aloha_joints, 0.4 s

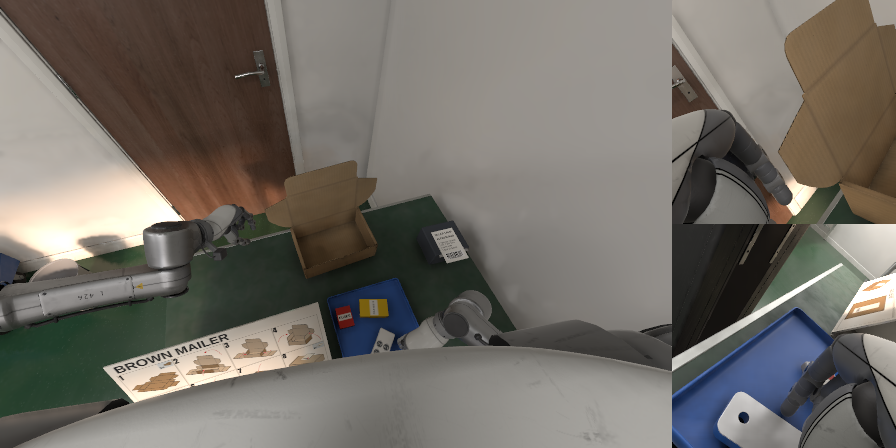R joints -25 37 -28 122 56 -75 -85, 182 -237 20, 0 0 -100, -33 94 0, 34, tips 13 16 134, 16 85 135, 6 47 80, -11 43 71. L joints 36 64 -81 120 -5 -37 89, 521 170 208, 9 -23 -97, -91 36 -17, 14, tips 15 -29 135, 17 -72 136, 7 -47 80, -11 -44 71. Torso joints 928. Base. Head -9 57. Camera 122 -10 833, 53 -8 -84, -15 -99 0
[0.624, 1.108, -1.415, 2.091, -0.087, -0.643, 1.555, 0.13, 0.015, -0.029, 0.135, 0.017, -0.072, 0.136, 0.007, -0.047, 0.080, -0.011, -0.044, 0.071, -0.437, 0.645, -0.484, 2.121, 0.981, -1.306, -1.491, 0.32, 0.013, 0.016, 0.134, 0.016, 0.085, 0.135, 0.006, 0.047, 0.080, -0.011, 0.043, 0.071, 0.928, 0.000, 0.000, 0.000, -0.150, 1.001]

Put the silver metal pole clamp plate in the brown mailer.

[0.624, 1.108, -1.415, 2.091, -0.086, -0.643, 1.555, 0.13, 0.015, -0.030, 0.135, 0.017, -0.072, 0.136, 0.007, -0.047, 0.081, -0.011, -0.043, 0.070, -0.438, 0.645, -0.485, 2.120, 0.977, -1.305, -1.491, 0.24, 0.014, 0.022, 0.134, 0.016, 0.078, 0.135, 0.006, 0.047, 0.080, -0.011, 0.043, 0.071, 0.928, 0.000, 0.000, 0.000, -0.152, 1.001]
